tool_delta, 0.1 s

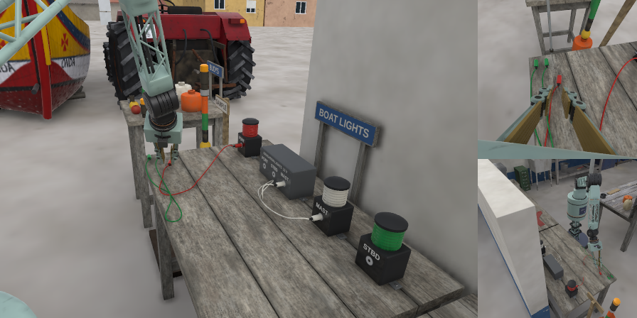R -261 537 1168, -10 82 57, 99 7 8, 26. Camera 599, 1 42 91, 100 -3 0

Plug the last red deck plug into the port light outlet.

R500500500500500500500
